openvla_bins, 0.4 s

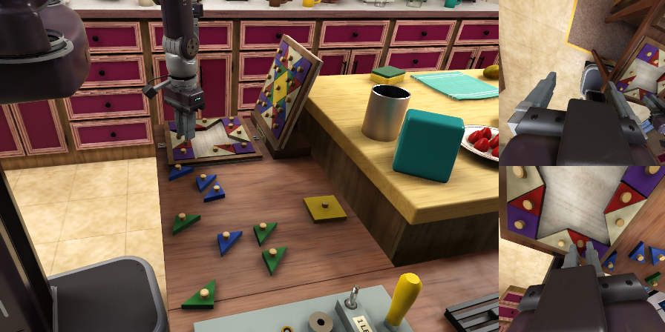R -163 -86 915, -5 83 55, 77 38 -51, 18. L -189 -383 1109, -4 83 56, 42 52 -75, 94. Base. Camera 502, 5 -83 -55

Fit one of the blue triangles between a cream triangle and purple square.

149 155 82 127 154 145 71 128 128 128 128 128 128 255 128 128 128
